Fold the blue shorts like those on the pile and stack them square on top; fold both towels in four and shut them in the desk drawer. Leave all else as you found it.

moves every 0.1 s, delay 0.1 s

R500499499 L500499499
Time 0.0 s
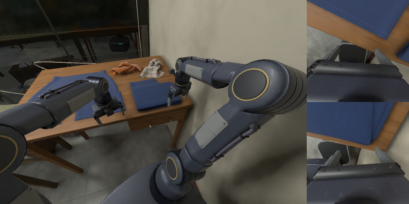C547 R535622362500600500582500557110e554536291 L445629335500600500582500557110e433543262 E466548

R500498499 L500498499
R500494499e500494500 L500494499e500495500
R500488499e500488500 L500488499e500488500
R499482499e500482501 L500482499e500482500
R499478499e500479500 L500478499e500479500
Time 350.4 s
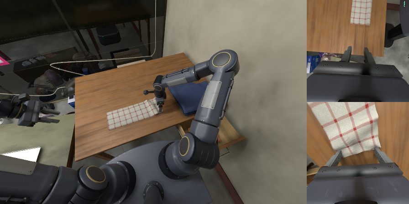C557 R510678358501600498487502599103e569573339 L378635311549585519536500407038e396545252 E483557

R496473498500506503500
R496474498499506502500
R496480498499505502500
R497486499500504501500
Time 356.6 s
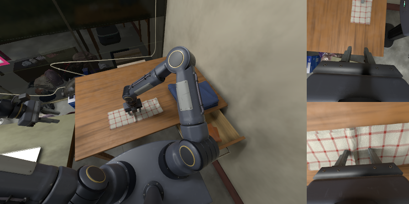C557 R468680342499600501593500536066e527570340 L378635312549585519536500407038e396545252 E483557

R502502499500500500490
R502502499500500500490
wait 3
R502502499500500500490
hold
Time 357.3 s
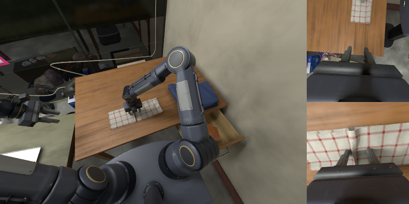C557 R468680342499600501593500536056e527570340 L378635312549585519536500407038e396545252 E483557

hold
hold
hold
R501502499500500500490
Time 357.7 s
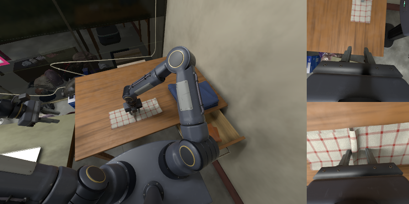C557 R468680342499600501593500536046e527570340 L378635312549585519536500407038e396545252 E483557

R501502499500500500490
hold
hold
R502502500500500500490
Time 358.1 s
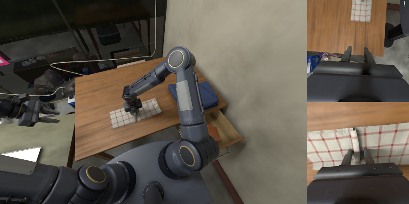C557 R468680342499600501593500536037e527570340 L378635312549585519536500407038e396545252 E483557

R502502500500500500490
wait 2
R502502499500500500490
R502502499500500500490
R502502500500500500490
hold
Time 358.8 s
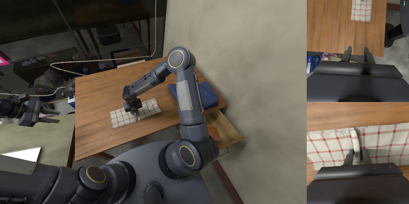C557 R468680342499600501593500536027e527570340 L378635312549585519536500407038e396545252 E483557

hold
hold
R502502500501500500491
R502502500501500500491
R502502500500500500491
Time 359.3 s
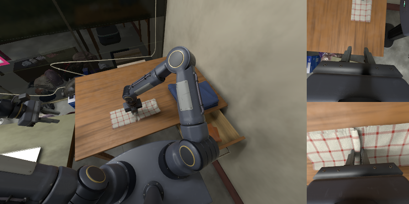C557 R468680342499600501593500536019e527570340 L378635312549585519536500407038e396545252 E483557

hold
hold
hold
R503502500500500499490
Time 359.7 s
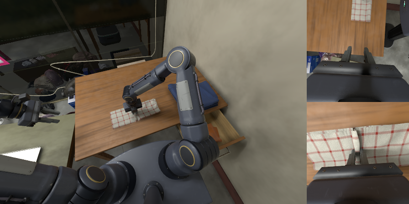C557 R467680342499600501593501536014e527570341 L378635312549585519536500407038e397545252 E483557

hold
R503502499501500500494
R503502499501500500494
R502502500500500500494
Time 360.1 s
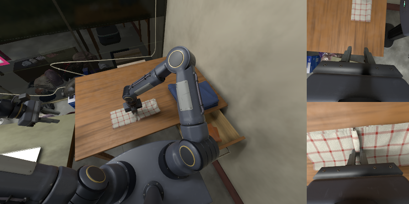C557 R468680342499600502593500536013e527570340 L378635312549585519536500407038e397545252 E483557

R502502500
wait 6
R502501499
R502499499
R503495500
R503491500
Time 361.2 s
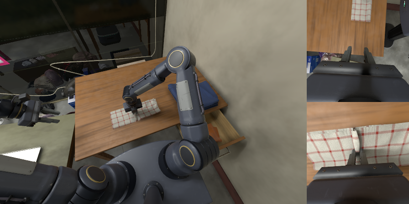C557 R468680342499600502593500536012e527570340 L378635312549585519536500407038e397545252 E483557

R502487499
R502484499
R502482499
R502480500e511493497
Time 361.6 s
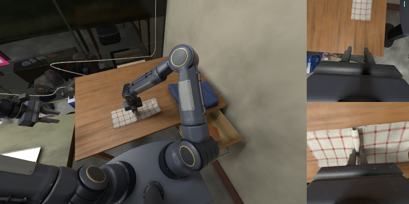C557 R468675342499600502593500536011e529566339 L378635311549585519536500407038e397545252 E483557

R503478500500500501500
R503477500
R502476500
R502475500
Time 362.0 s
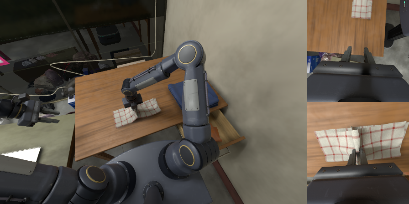C557 R469666342498600502593501536011e534562336 L378635311549585519536500407038e397545252 E483557

R503474500
R503473500500500501500
R503473500
R503473499
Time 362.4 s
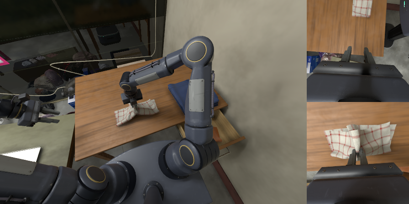C557 R470655343498600502593501536011e538557332 L378635311549585519536500407038e397545252 E483557

R503474499
R503475500500500501500e510493494
R502476500e510494495
R503476500
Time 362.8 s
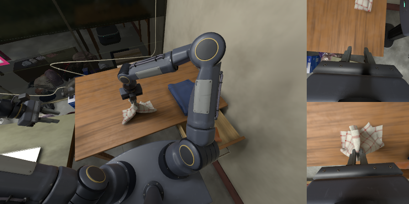C557 R471644343497600502593502536011e543552329 L378635312549585519536500407038e397545252 E483557

R502478499
R502479499
R502482500
R502483500500500501500
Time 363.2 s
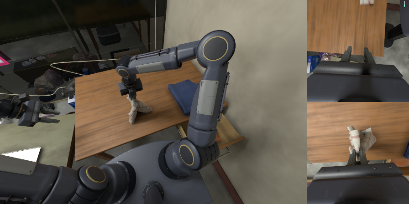C557 R471635343497600502593503536011e545549326 L378635312549585519536500407038e396545252 E483557

R502486499
R502489499
R502492500
R501495500
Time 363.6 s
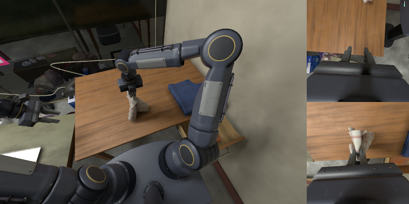C557 R472629343496600502593503536011e547548323 L378635312549585519536500407038e396545252 E483557

hold
hold
hold
hold
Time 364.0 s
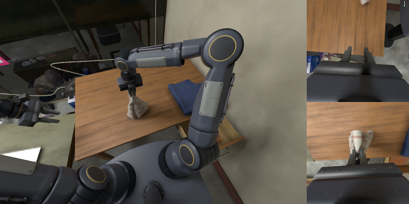C557 R472627343496600502593503536011e547547323 L378635312549585519536500407038e396545252 E483557

hold
hold
hold
hold
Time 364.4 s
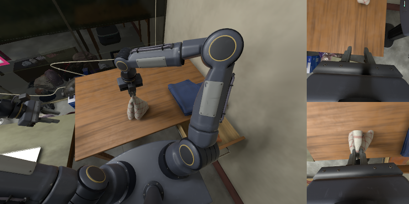C557 R472627343496600502593503536011e547547323 L378635312549585519536500407038e396545252 E483557

hold
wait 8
R501498500501500500500 L502499500
R501496502502500501500 L504499501501499499503
R501493504502500501500 L506498503
